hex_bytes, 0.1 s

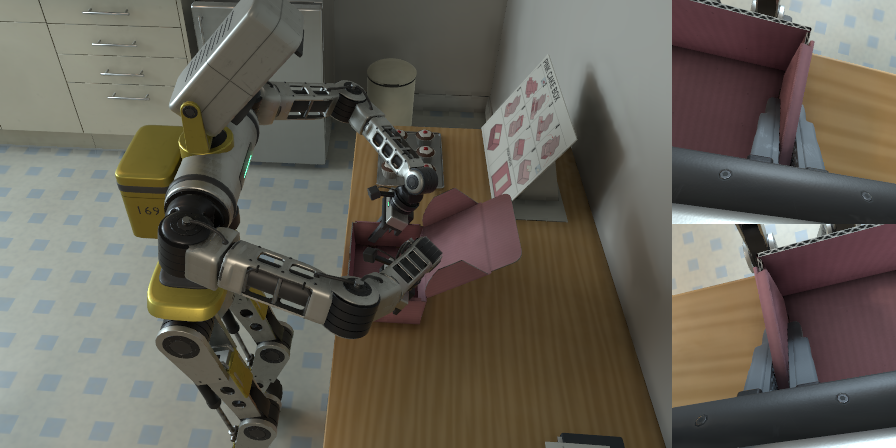R 67 1099 899, -50 87 3, 8 0 100, 9. L 86 1100 1138, -50 87 4, 8 0 100, 9. Base. Camera 1140, -1 68 73, 100 1 0

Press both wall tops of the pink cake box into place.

7BD8047E5800800800EFE7BC8007E5800800800F06800800800
